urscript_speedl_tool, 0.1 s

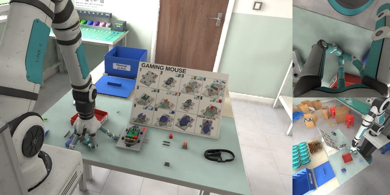R -196 658 717, 0 100 0, -63 0 78, 8, tips 0 -12 132, 108 -35 133, 7 9 132, -7 10 132, -109 -36 133. Base. Camera 659, 3 50 87, 100 -7 0

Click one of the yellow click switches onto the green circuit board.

speedl(in_tool([-0.005, -0.001, -0.034, 0.00, 0.00, 0.00]), a=5)
rq_move(255)
set_thumb([0.000, 0.000, 0.000])
set_index([-0.024, 0.012, 0.028])
set_middle([0.000, 0.000, 0.000])
set_ring([0.000, 0.000, 0.000])
set_little([0.000, 0.000, 0.000])
set_base([0.000, 0.000, 0.00])
